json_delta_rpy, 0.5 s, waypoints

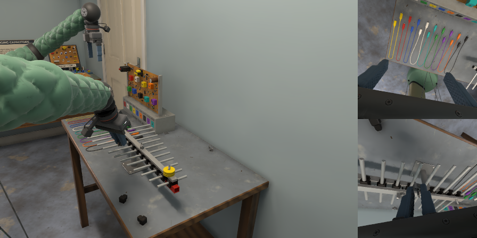R 625 -17 166, 25 36 -90, -83 56 0, 14. L 492 535 368, 0 0 -100, 47 -88 0, 110. Camera 674 -833 577, 17 91 -38, 98 -17 3

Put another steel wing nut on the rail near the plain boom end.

{"right": {"position": {"x": -2.5, "y": 136.4, "z": 7.3}, "rotation": {"roll": 0.7, "pitch": 0.0, "yaw": 33.4}, "grip": 0.00}, "left": {"position": {"x": -0.2, "y": 0.5, "z": -0.4}, "rotation": {"roll": -0.1, "pitch": 0.0, "yaw": 0.0}}}
